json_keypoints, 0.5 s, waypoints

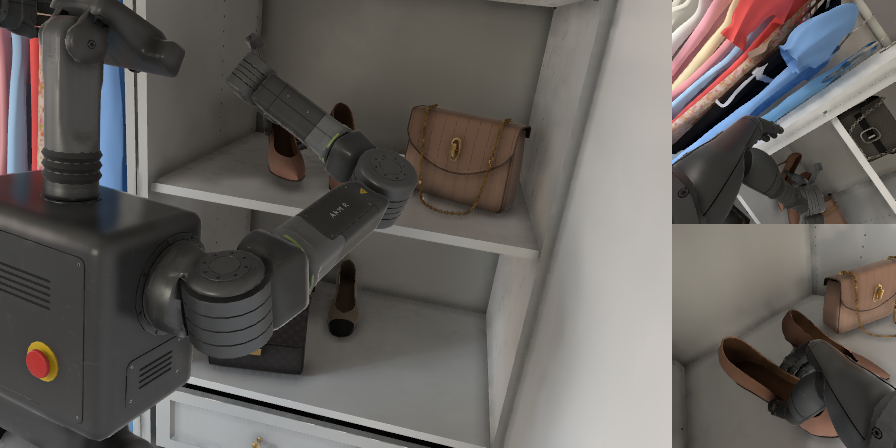R 582 31 508, 53 52 -67, 70 -71 0, 46, tips 15 15 124, 20 74 125, 3 77 125, -13 79 121, -28 75 109. L 216 171 724, 82 -57 -3, -57 -82 9, 96, tips 15 12 123, 21 -106 124, 4 -106 125, -13 -107 122, -28 -104 102. Camera -455 -548 754, 86 37 -35, 42 -90 10
{"right": {"points": [518.4, -30.7, 588.7, 558.9, 54.7, 507.9, 604.9, 7.9, 508.1], "thumb": [14.6, 15.0, 124.4], "index": [20.0, 74.3, 125.4], "middle": [3.5, 77.0, 125.2], "ring": [-13.0, 78.5, 121.5], "little": [-28.0, 75.1, 109.4]}, "left": {"points": [117.9, 239.9, 727.2, 183.1, 123.7, 729.1, 249.2, 218.5, 719.1], "thumb": [15.1, 12.0, 123.1], "index": [21.1, -105.6, 124.2], "middle": [4.0, -106.2, 125.3], "ring": [-12.6, -106.9, 121.5], "little": [-28.1, -104.4, 102.2]}}

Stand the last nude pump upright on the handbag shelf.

{"right": {"points": [520.8, -29.5, 570.3, 566.2, 50.5, 489.0, 602.0, 13.8, 489.1], "thumb": [15.9, 61.1, 107.4], "index": [20.1, 47.5, 116.7], "middle": [4.3, 64.0, 122.0], "ring": [-11.9, 73.8, 121.3], "little": [-27.4, 72.1, 109.3]}, "left": {"points": [117.8, 239.4, 726.7, 183.1, 123.1, 728.5, 249.1, 218.0, 718.7]}}
